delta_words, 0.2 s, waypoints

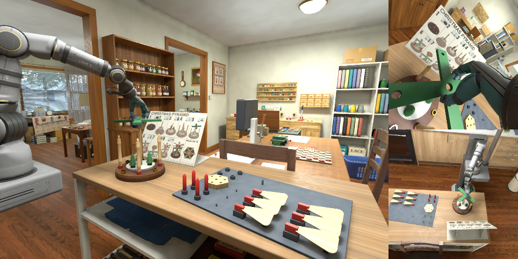R -254 95 905, 1 100 0, 56 -1 83, 49, tips 12 9 105, 20 71 106, 5 71 106. Base. Camera 1190, 0 16 99, 100 0 0

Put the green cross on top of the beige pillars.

R down 6 tipaway 0 close 15t501510500i500494500m499494499 B500501500
